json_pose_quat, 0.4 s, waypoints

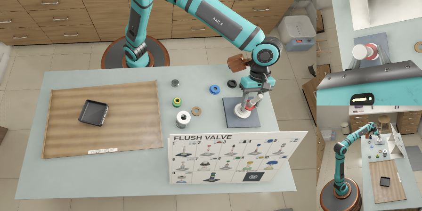R 868 97 988, 44 -29 -85, -55 -84 0, 45. Base. Camera 868 -363 1688, -31 20 -93, 60 80 -3
{"arm": {"position": [0.868, 0.097, 0.988], "rotation": [0.079, 0.922, -0.275, 0.260], "gripper": 0.045}, "base": [0.000, 0.000, 0.000]}

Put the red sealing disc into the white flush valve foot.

{"arm": {"position": [0.868, 0.098, 0.941], "rotation": [0.079, 0.923, -0.275, 0.259], "gripper": 0.035}}
